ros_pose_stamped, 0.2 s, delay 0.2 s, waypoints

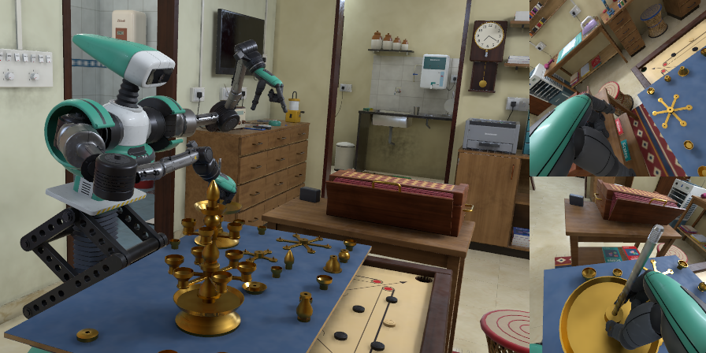R 371 92 161, -28 25 -93, 64 77 1, 9, tips 15 31 124, 15 66 125, 7 45 62, -10 43 56, -22 41 51. L 441 321 458, 0 0 -100, -100 0 0, 72, tips 15 12 123, 16 -106 124, 6 -43 74, -10 -40 66, -21 -39 60. Base. Camera 1075 -1380 581, -34 92 -20, 93 36 6
right_pose: {position: {x: 0.3714, y: 0.0922, z: 0.1606}, orientation: {x: -0.331, y: -0.924, z: -0.071, w: 0.177}}
right_gripper: {position: 0.0093}
right_thumb: {thumb_x: 0.0148, thumb_y: 0.0314, thumb_z: 0.1240}
right_index: {index_x: 0.0148, index_y: 0.0662, index_z: 0.1250}
right_middle: {middle_x: 0.0066, middle_y: 0.0452, middle_z: 0.0624}
right_ring: {ring_x: -0.0104, ring_y: 0.0431, ring_z: 0.0556}
right_little: {little_x: -0.0219, little_y: 0.0414, little_z: 0.0506}
left_pose: {position: {x: 0.4411, y: 0.3214, z: 0.4583}, orientation: {x: 0.707, y: -0.707, z: 0.001, w: 0.001}}
left_gripper: {position: 0.0718}
left_thumb: {thumb_x: 0.0151, thumb_y: 0.0123, thumb_z: 0.1230}
left_index: {index_x: 0.0156, index_y: -0.1055, index_z: 0.1238}
left_middle: {middle_x: 0.0059, middle_y: -0.0434, middle_z: 0.0741}
left_ring: {ring_x: -0.0099, ring_y: -0.0403, ring_z: 0.0662}
left_little: {little_x: -0.0210, little_y: -0.0390, little_z: 0.0599}
base: {forward: 0.0000, left: 0.0000, turn_left: 0.000}

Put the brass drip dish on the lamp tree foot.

right_pose: {position: {x: 0.3720, y: 0.0923, z: 0.1083}, orientation: {x: -0.330, y: -0.925, z: -0.071, w: 0.173}}
right_gripper: {position: 0.0000}
right_thumb: {thumb_x: 0.0177, thumb_y: 0.0554, thumb_z: 0.1150}
right_index: {index_x: 0.0188, index_y: 0.0423, index_z: 0.1160}
right_middle: {middle_x: 0.0066, middle_y: 0.0444, middle_z: 0.0632}
right_ring: {ring_x: -0.0106, ring_y: 0.0434, ring_z: 0.0554}
right_little: {little_x: -0.0213, little_y: 0.0405, little_z: 0.0512}
left_pose: {position: {x: 0.4410, y: 0.3219, z: 0.4582}, orientation: {x: 0.708, y: -0.707, z: 0.000, w: 0.000}}
left_gripper: {position: 0.0710}
left_thumb: {thumb_x: 0.0150, thumb_y: 0.0120, thumb_z: 0.1231}
left_index: {index_x: 0.0157, index_y: -0.1057, index_z: 0.1242}
left_middle: {middle_x: 0.0059, middle_y: -0.0434, middle_z: 0.0740}
left_ring: {ring_x: -0.0099, ring_y: -0.0404, ring_z: 0.0669}
left_little: {little_x: -0.0216, little_y: -0.0391, little_z: 0.0602}
base: {forward: 0.0004, left: 0.0003, turn_left: 0.000}
